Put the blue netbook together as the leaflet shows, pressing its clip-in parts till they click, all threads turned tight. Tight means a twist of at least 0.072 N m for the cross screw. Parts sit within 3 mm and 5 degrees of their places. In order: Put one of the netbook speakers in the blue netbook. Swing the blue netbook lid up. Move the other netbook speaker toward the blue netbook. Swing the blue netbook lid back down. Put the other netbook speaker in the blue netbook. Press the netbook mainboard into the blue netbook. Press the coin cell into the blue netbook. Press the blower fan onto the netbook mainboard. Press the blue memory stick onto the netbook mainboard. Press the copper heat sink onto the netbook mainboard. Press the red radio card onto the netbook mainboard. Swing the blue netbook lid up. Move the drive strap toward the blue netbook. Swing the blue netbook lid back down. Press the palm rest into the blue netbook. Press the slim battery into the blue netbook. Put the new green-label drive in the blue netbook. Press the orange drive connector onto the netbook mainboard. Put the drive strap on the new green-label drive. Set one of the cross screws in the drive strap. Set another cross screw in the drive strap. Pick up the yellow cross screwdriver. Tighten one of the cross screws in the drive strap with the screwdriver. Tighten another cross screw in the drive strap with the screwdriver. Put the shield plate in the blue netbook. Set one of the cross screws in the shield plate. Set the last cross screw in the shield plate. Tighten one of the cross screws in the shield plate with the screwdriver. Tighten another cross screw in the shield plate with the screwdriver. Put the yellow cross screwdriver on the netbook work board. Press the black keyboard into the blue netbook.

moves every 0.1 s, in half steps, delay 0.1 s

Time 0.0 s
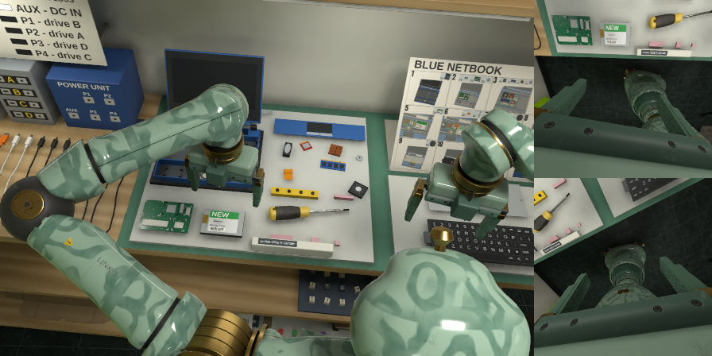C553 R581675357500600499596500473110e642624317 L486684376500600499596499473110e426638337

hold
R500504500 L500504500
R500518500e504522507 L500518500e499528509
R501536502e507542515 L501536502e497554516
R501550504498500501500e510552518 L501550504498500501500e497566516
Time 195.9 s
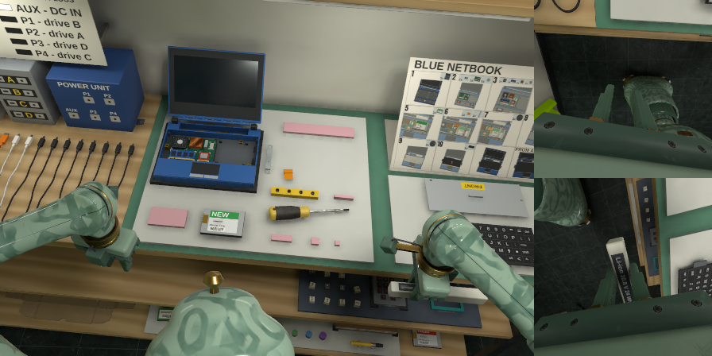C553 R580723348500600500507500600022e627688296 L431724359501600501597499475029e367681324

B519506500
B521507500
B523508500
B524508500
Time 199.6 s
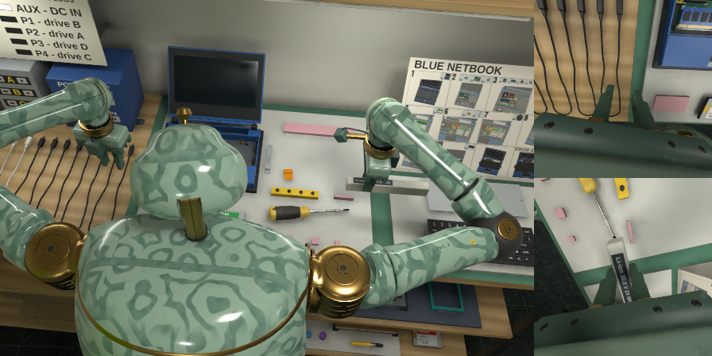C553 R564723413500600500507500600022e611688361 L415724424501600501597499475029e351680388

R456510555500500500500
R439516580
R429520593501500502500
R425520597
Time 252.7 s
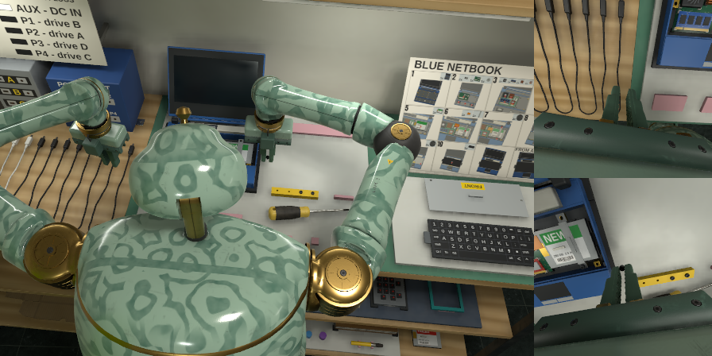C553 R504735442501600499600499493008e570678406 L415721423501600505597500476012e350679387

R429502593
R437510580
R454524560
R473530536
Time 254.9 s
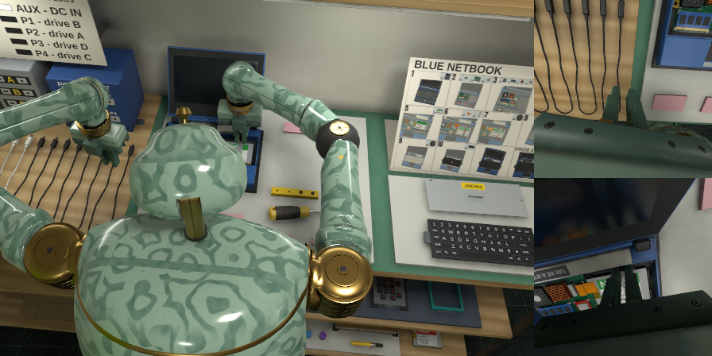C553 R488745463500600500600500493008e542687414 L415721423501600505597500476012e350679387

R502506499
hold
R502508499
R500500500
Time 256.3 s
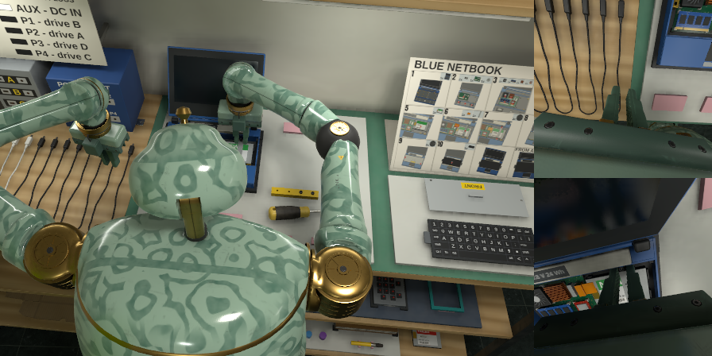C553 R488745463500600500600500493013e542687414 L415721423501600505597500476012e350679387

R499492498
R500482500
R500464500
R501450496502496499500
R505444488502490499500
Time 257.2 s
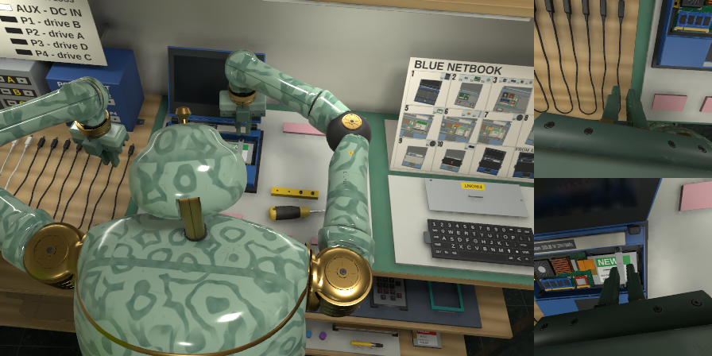C553 R491732457500600501600500510013e549680413 L414721423502600505597500476012e350679387

R540500419499430498500
R540500419497430499500
R542500418497430499500
R542502418497428499500
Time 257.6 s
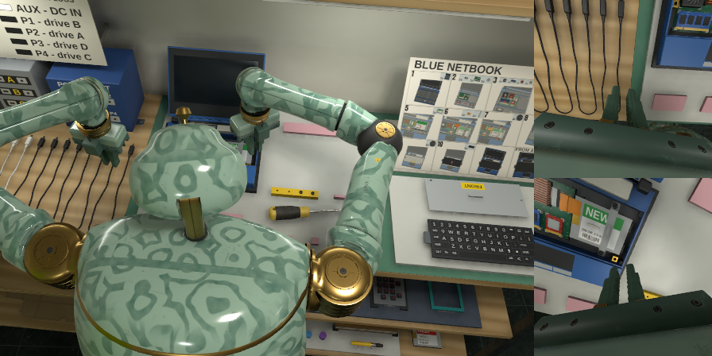C553 R500731439500600501579499561013e568682408 L415721423502600505597500476012e350679387

R541502416497428499500
R542500418497428499500e552526473
R540502419497428499500
R540502419497430499500
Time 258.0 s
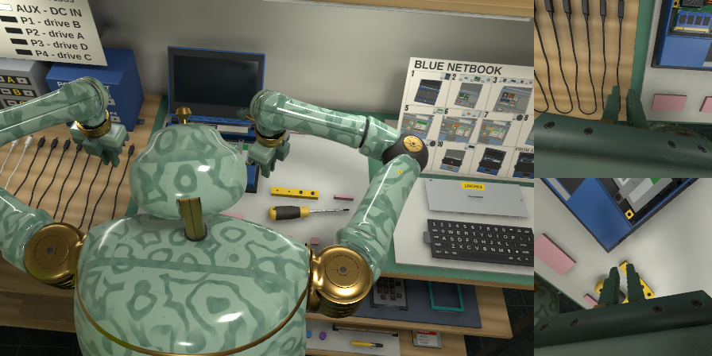C553 R508731424500600501544499590013e577686403 L415721423502600505597500476012e350679387

R538504421499434498500
R534512433499442498500
R524520451497456499500
R514522471497476499500
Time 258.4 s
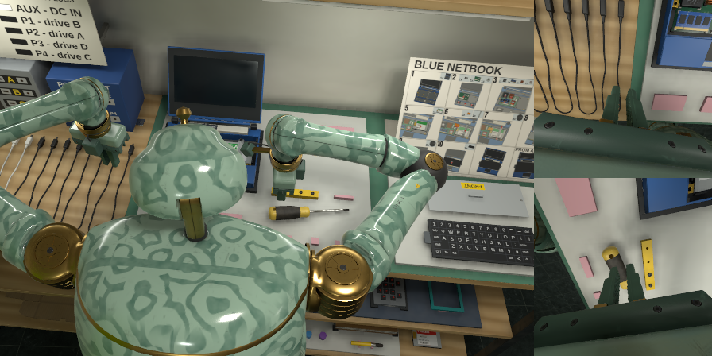C553 R516732408500600502498498600013e586690397 L415721423502600505597500476012e350679387

R505518488497490499500
R501508496
hold
hold
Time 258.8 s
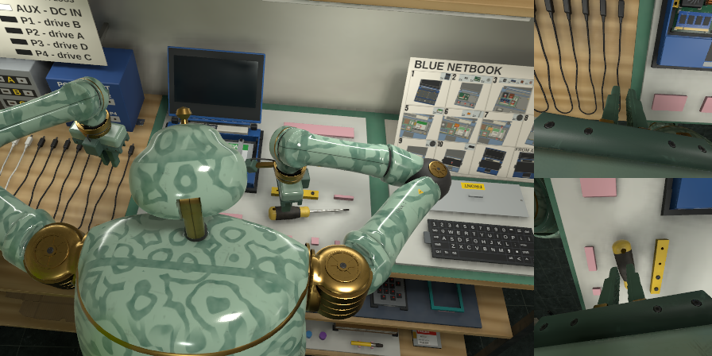C553 R517736405500600500486500599013e588693395 L415721423501600505597500476012e350679387

R502502499500500500535
R504504501
R507508502
R509510503
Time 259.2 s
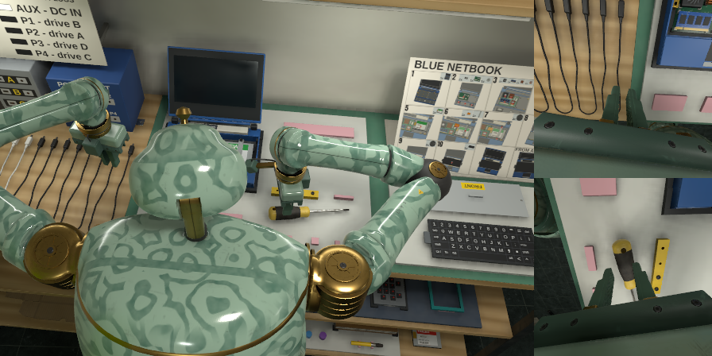C553 R518736405500600500486500599046e588694395 L415721423501600505597500476012e350679387

R509512503
R509514503
R507518502
R504520501e500524494
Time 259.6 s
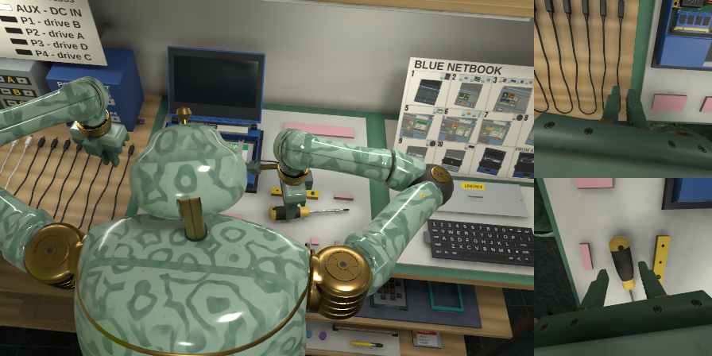C553 R520739406500600500486500599048e590696393 L415721423501600505597500476012e350679387

R502522499
R499522498
R500522500
R500522500
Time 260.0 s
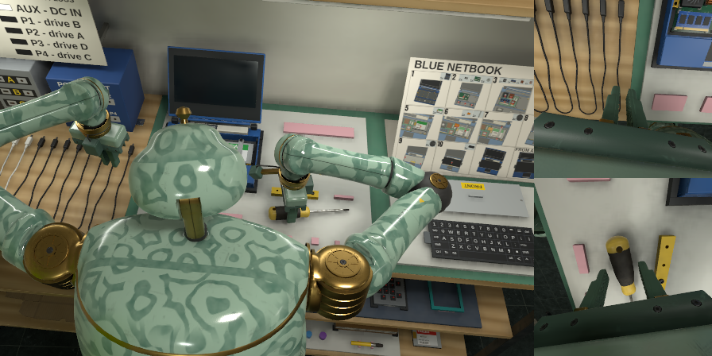C553 R520744406500600500486500599048e590701392 L415721423501600505597500476012e350679387

R500516500
R499510498
hold
hold
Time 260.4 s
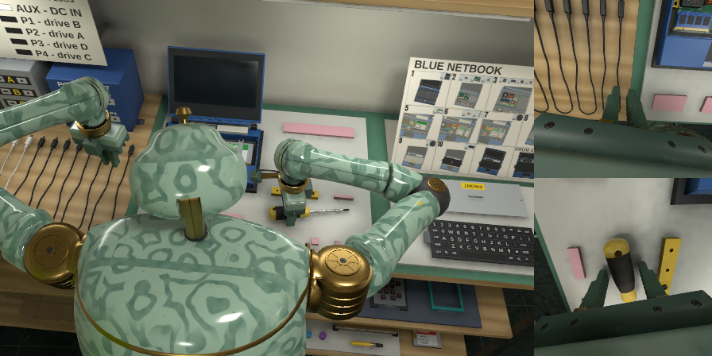C553 R520748406500600500486500599048e590704391 L415721423501600505597500476012e350679387

hold
R500500500500502500460 L499500498500500500538
R500500500500502500460
R500500500500500500464
L500498500
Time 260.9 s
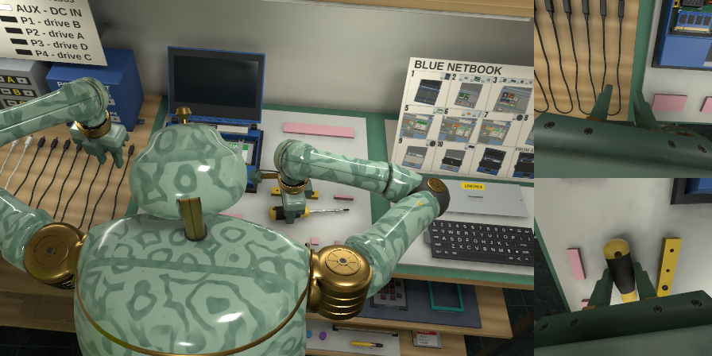C553 R520748406500600500487500599033e590704391 L415721423501600505597500476048e350679387

hold
hold
R499498498 L508496500
R500494500 L523488499499498498500
R500482500 L544476499499498496500
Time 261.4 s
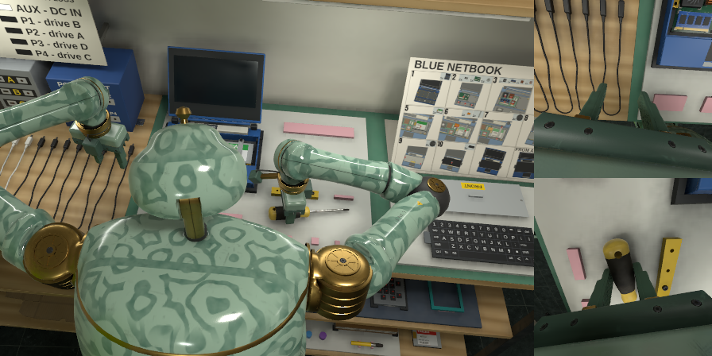C553 R520748406500600500487500599033e590704392 L416721423502600505597500476050e351678388

R502466499 L570462501498496492500
R499448498501500502500 L590452501497494490500
R494432502500500506500 L599448501497494490500
R484426509500502519500e507472496 L601446500497494490500
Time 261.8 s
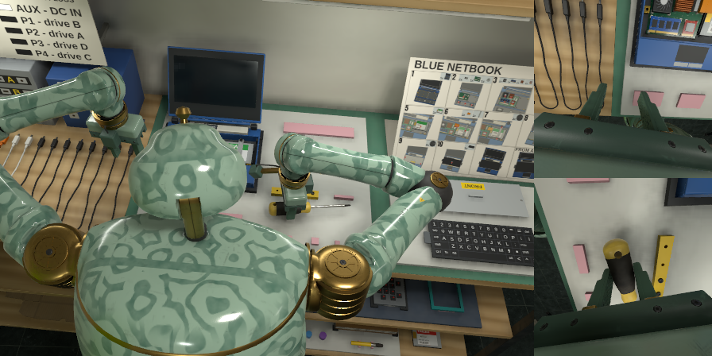C553 R520741406499600500487500599033e590698392 L429714423506600503598495479050e359672396

R472426517499506536500e516502485 L601446502497494490500
R463430524499508551500 L603446501497496490500
R459434530498508561500 L603448501498496488500
R455432531499508565500 L601446502498494488500
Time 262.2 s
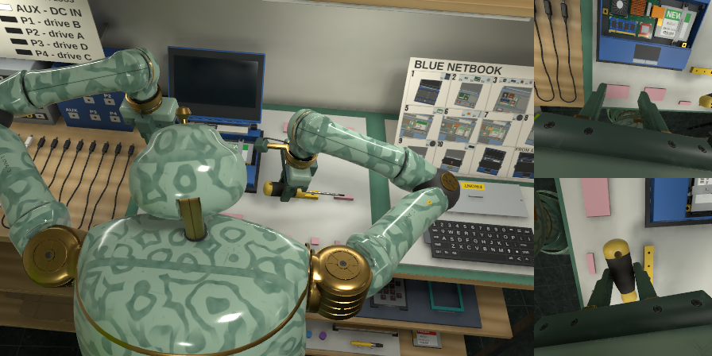C553 R515726409477597500491498600033e593696390 L450703423511599501598489483050e374662406

R455430531499510565500 L601446500496494489500
R456430533500510567500 L601444502497494490500
R456428535500510567500 L601446502499494490500
R458428534499510565500 L599446503499494490500e585474509
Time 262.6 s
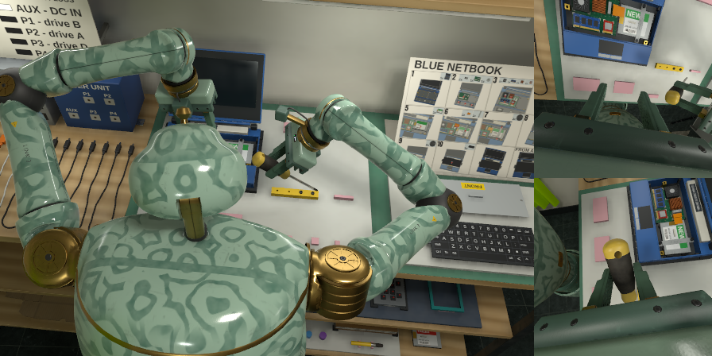C553 R505711416435576502499497600033e595706385 L471691424518598499598482488050e392653411

R461428531499510563500 L595448502498494488500e583478505
R468440527498508555500 L580456502497494490500e569482499
R479458519500506540500 L557470501e550492499
R487476510501504523500 L532482501501498496500e527494498
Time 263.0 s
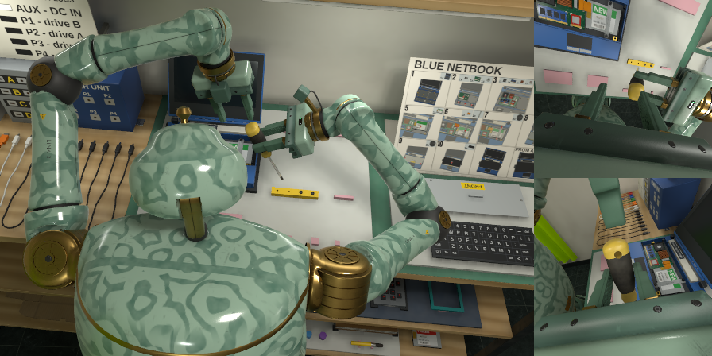C553 R497696423408538506506499600033e591720383 L493680424524597498597476493050e412648411

Le508498500
hold
hold
hold
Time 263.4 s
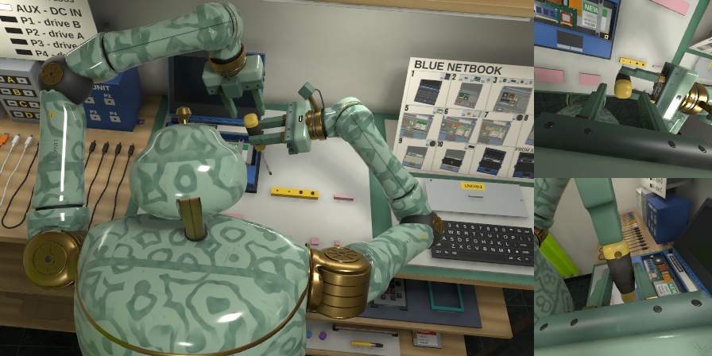C553 R496694424406532508508499600033e590721383 L495679424526597498596474493050e413647411

hold
hold
R497498497 L497498499
hold
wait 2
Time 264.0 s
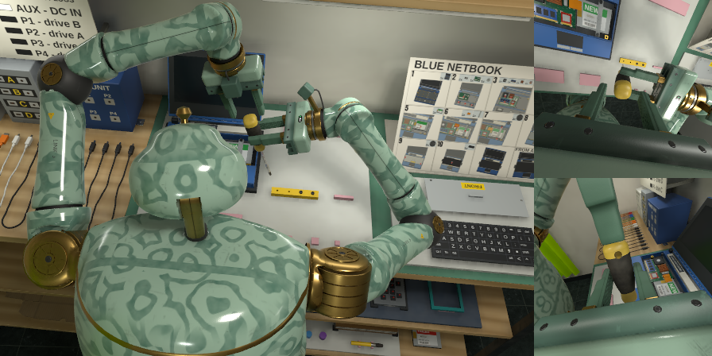C553 R496694424406532508508499600033e590721383 L495679424526597498596474493050e413647411

L502506499499500498500
L504516499499502498500
L508530500499502496500
L513540500499502496500
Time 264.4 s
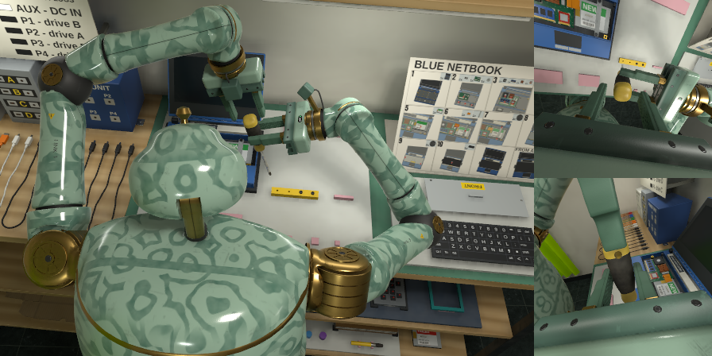C553 R495694424406532508508499600033e590721383 L495681424527596498596473493050e412649412

L515546500
L514546498501500497500
L514544498501500497500
L512538498
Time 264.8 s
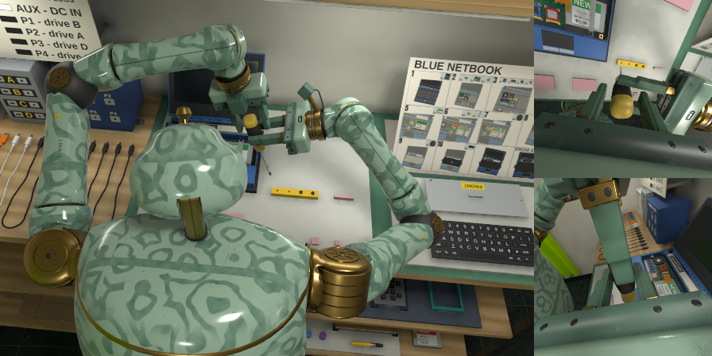C553 R496694424406532508508499600033e590721383 L499692424529596498595471492050e413655416

L510528497
L506518498
L501508497
L499502498
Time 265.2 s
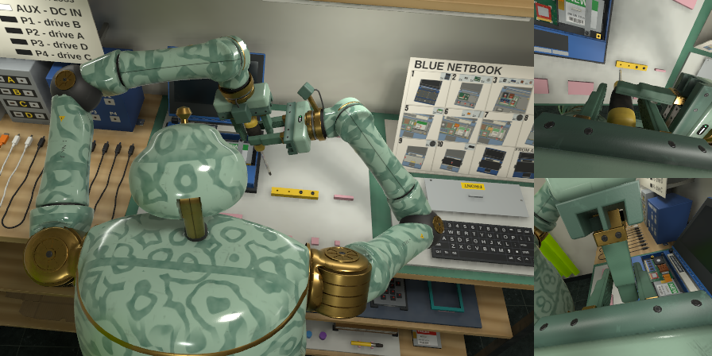C553 R496694424406532508508499600033e590721383 L500697424529596497595471492050e413658417

hold
hold
L499498498500500500460
L499498498500500500460
L499500498500500500468
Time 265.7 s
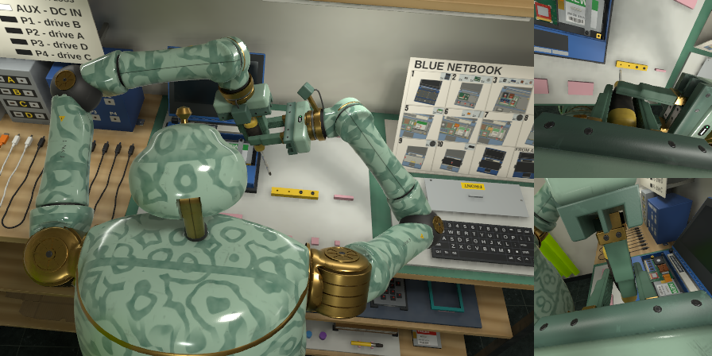C553 R496694424406532508508499600033e590721383 L500697424529596497595471492029e413658417

hold
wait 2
R497500499500500500519
hold
L500498500
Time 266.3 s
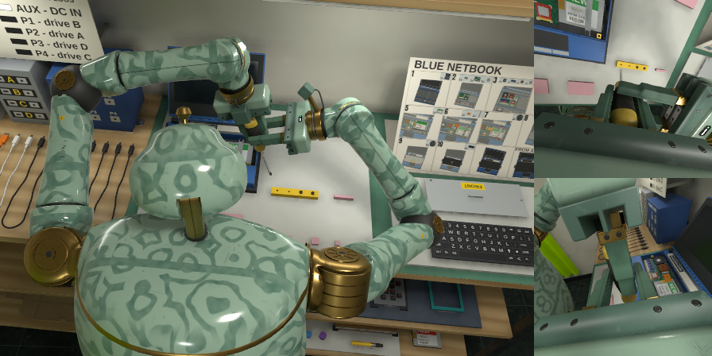C553 R496694424406532508508500600047e590721383 L500697424529596497595471492029e413658417

R500498500
R506496498
R516494497
R530490495e512498486
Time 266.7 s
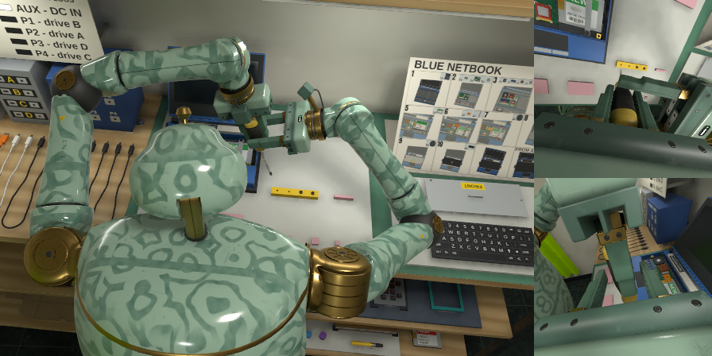C553 R496694424406532508508500600052e591721382 L500697424529596497595471492029e413658417

R549484495
R559486494494506495500 L497502505501500502500
R561498494488516489500 L490506516500500506500
R558516492479526479500 L475512535501500516500
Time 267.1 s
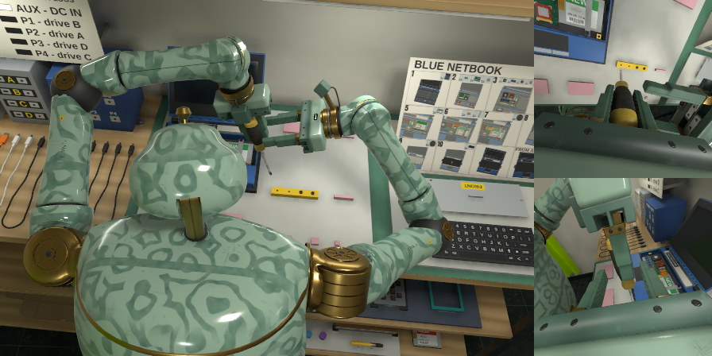C553 R505692424406534509510501600052e596719378 L500697425529596498595471492029e413658417

R556532493470538472500 L462518558501500525500
R554542492466546465500 L456524572503498530500
R553546490465548463500 L454528575503498530500
R555546487463548463500 L462524560503500524500
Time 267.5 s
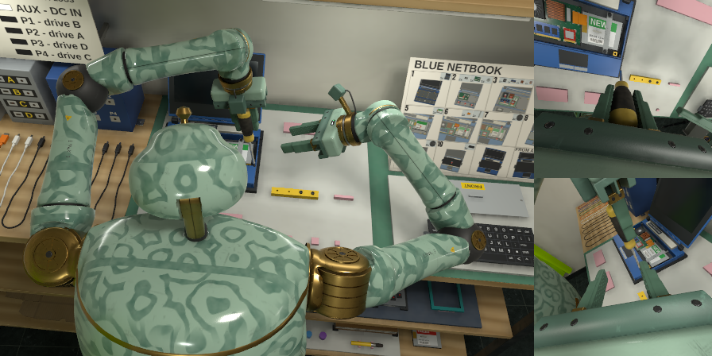C553 R517698422419554523536515592052e606707368 L493701436513599498599487492029e417658417

R557544487463548463500 L476516537503500516500
R558544484463548463500 L486508517503500510500
R558542484463548463500
R557542482463548463500 L500500500
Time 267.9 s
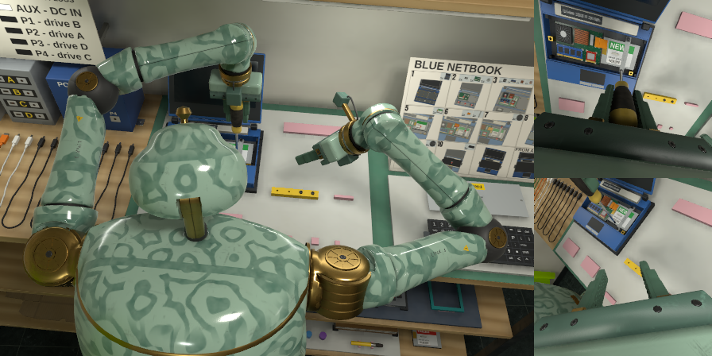C553 R529708420447579529571522567052e609697364 L488705445500600500600500492029e421659417

R557542480463548463500
R555540481463546463500
R552538480463546463500
R545530482470538470500
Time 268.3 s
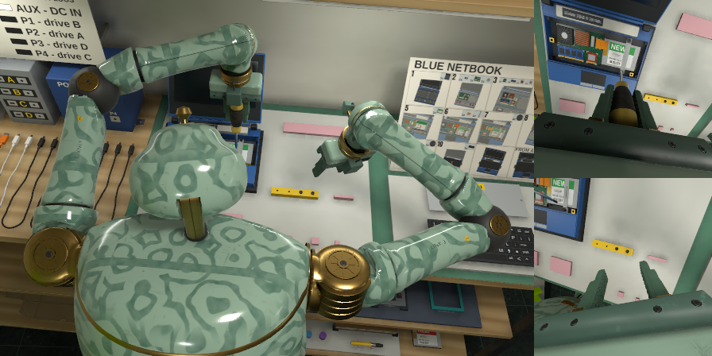C553 R542717416479596519593514533052e608690367 L488705445500600500600500492029e421659417

R531520486479526479500
R516512491488516487500 L499498498
hold
R499500498
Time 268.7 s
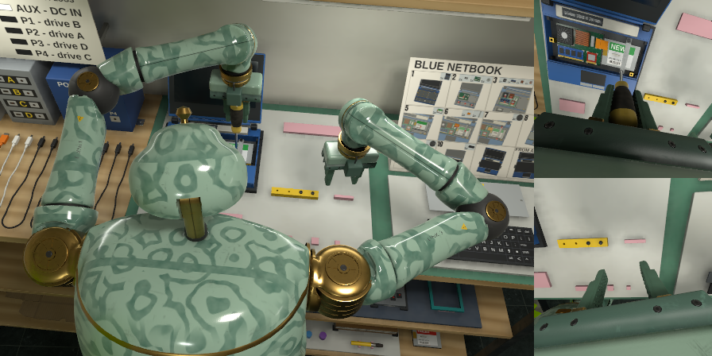C553 R549722413499600505599501510052e607687371 L488705445500600500600500492029e421659417

hold
hold
L501500496
L503502491
L504506486
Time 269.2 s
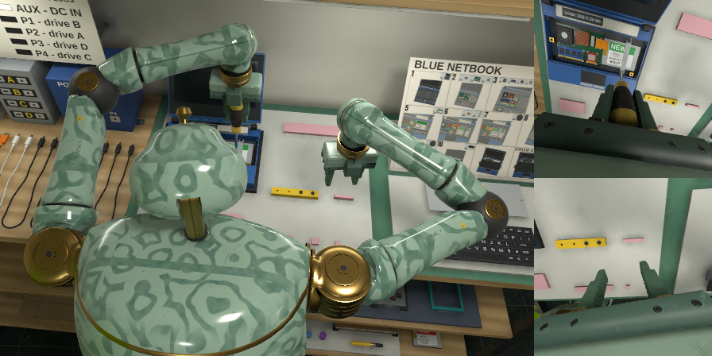C553 R549722413499600505599501510052e607687371 L488705445500600500600500492029e421659417

L505508484
L502508487
L500506494
hold
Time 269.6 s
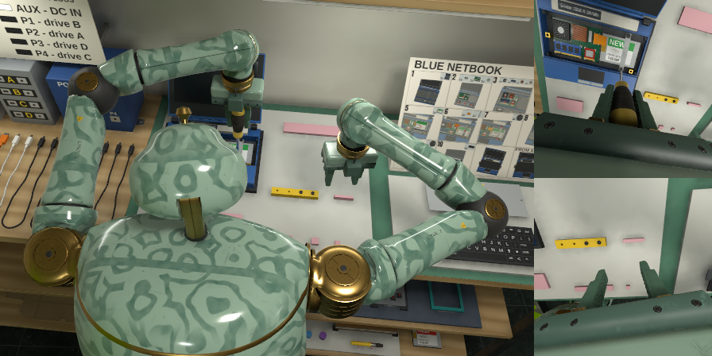C553 R549722413499600505599501510052e607687371 L489707442500600500600500492029e421659417

hold
hold
L501498497
L501502497
L499506498500498500500
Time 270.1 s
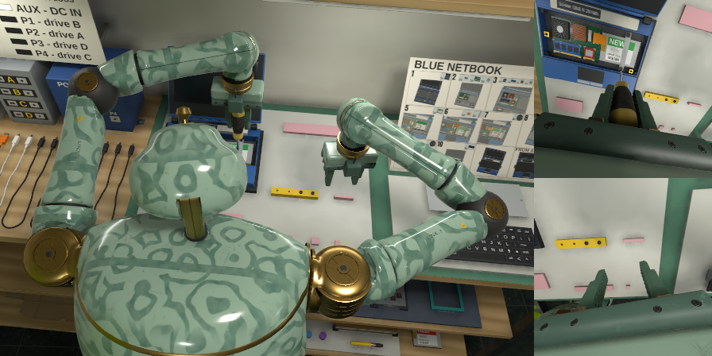C553 R549722413499600505599501510052e607687371 L489708442500600500600500492029e421659417

L499508498
L499508498
L499508498
L499498498
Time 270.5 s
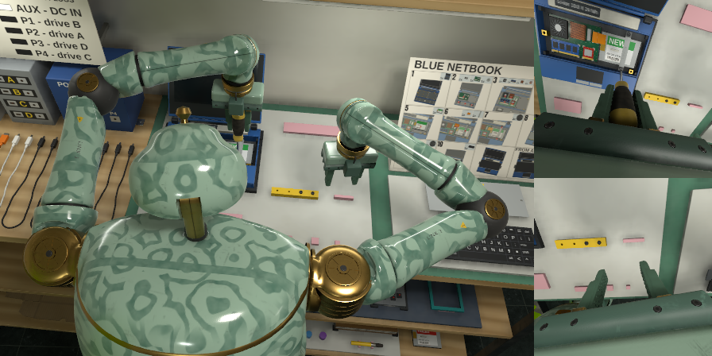C553 R549722413499600505599501510052e607687371 L489709442500600500600500493029e421660418

hold
hold
hold
hold
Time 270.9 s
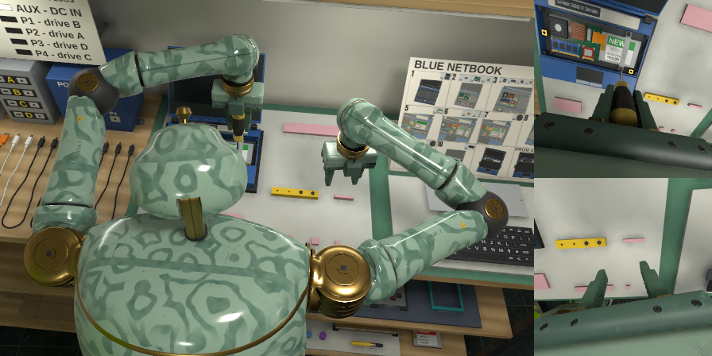C553 R549722413499600505599501510052e607687371 L489709442500600500600500493029e421660418

hold
L500500500
hold
L498502501499506498500
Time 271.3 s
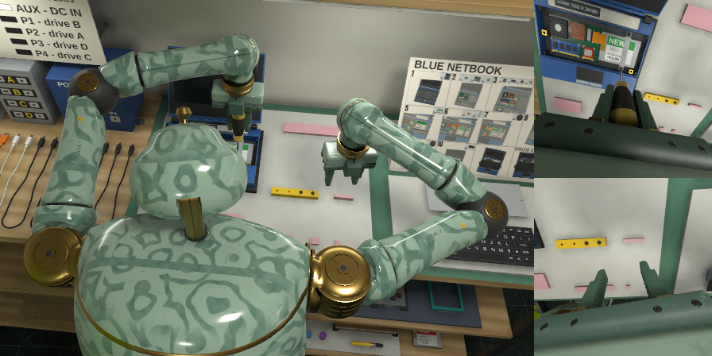C553 R549722413499600505599501510052e607687371 L489709442500600500600500493029e421660418

L501504497500534500500
L500504494502568499500
L500504494502594499500
L500504494500606500500
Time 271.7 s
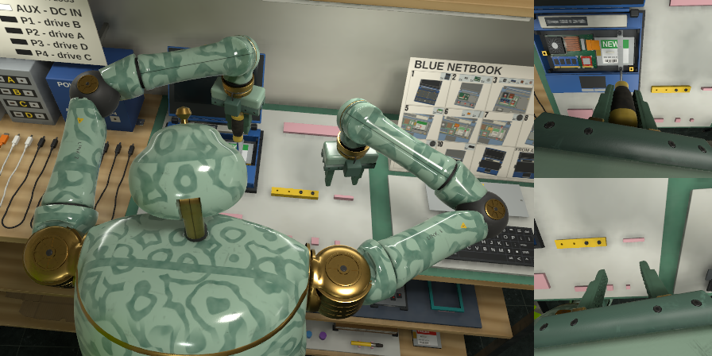C553 R549722413499600505599501510052e607687371 L489709441500600500592500461029e420662419

L499504498498612501500
L498504494500614500500e502552514
L497504497499614498500
L496504495499614498500
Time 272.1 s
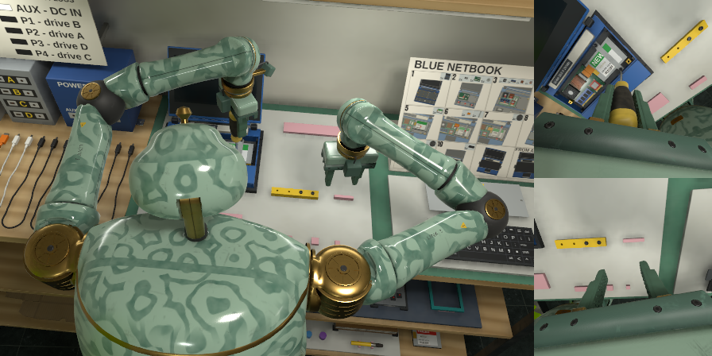C553 R549722413499600505599501510052e607686371 L488709440500600500525500403029e421673422

L496504495500616500500
L497504497500614500500e499526504
L493504498499614498500e495514504
L494504500499614498500e492508502
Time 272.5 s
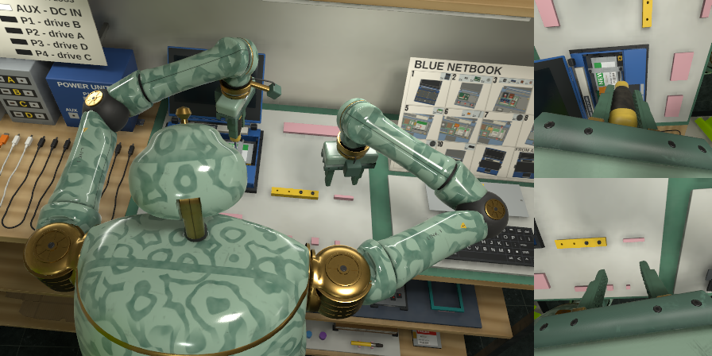C553 R549722413499600505599501510052e607687371 L488709440500600500454500411029e421678422

L496504499500614500500e496504501
L496504501500616500500e496502501
L497504503500616500500e496504501
L495504504499614498500e494506502
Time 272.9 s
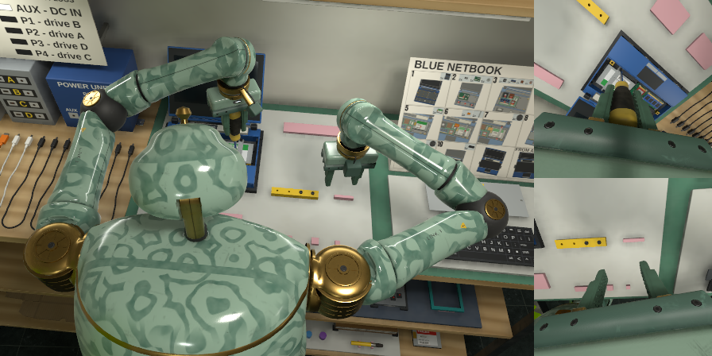C553 R549722413499600505599501510052e607687371 L486709440500600500403500474029e420678423

L497504505499614498500e496508501
L499504504500614500500e498508501
L502504506500616500500e500504500
L503504503500612500500e500504500
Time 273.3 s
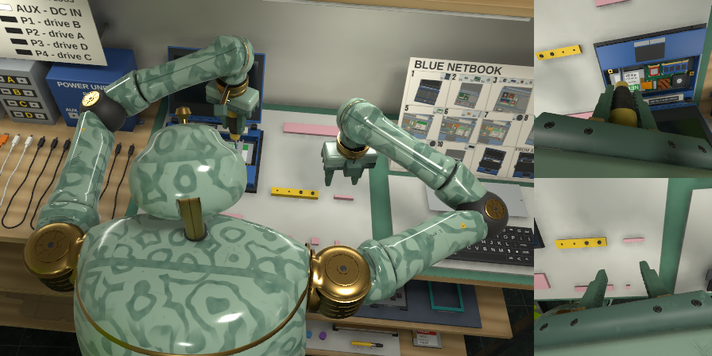C553 R549722413499600505599501510052e607687371 L486709441500600500416500554029e420678423

L501504504499602498500e498506501
L503504503499586498500
L503504501499554498500e501510502
hold
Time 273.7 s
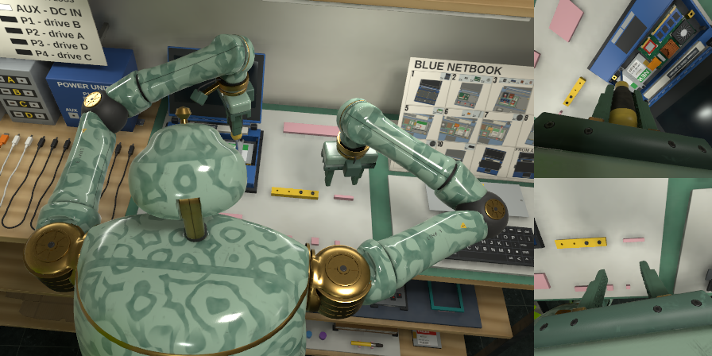C553 R549722413499600505599501510052e607687371 L486709442500600500471500596029e421679423

L500504500499504498500
hold
hold
L502498499500484500500
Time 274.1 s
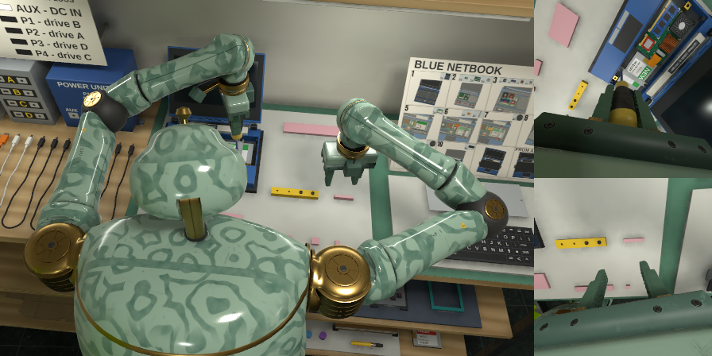C553 R549722413499600505599501510052e607687371 L486709443500600500473500596029e420678423

L498494501499466498500
L498492501499446498500
L499494496500430500500
L498496494500412500500
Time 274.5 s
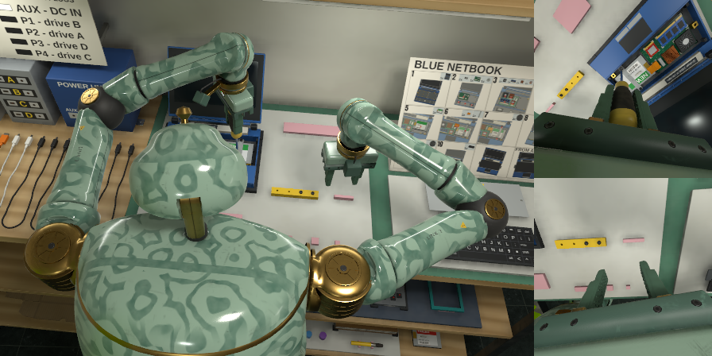C553 R549722413499600505599501510052e607687371 L486709443500600499446501584029e419676422

L500498492502400499500
L498498494500396500500
L500498494500396500500
L498498494499396498500
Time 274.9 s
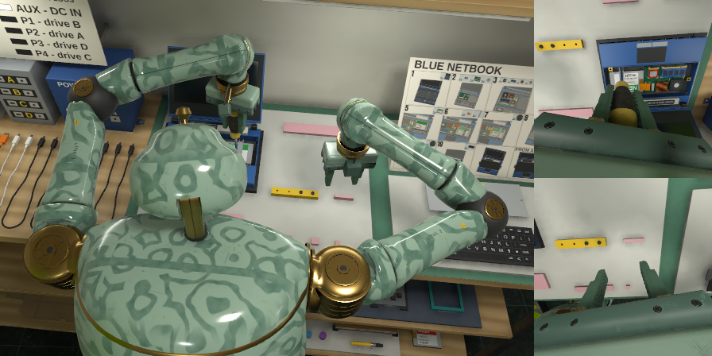C553 R549722413499600505599501510052e607687371 L486709442500600500404500527029e418667420

L500498494499396498500
L505496494500396500500
L505496494500396500500
L505498496500394500500
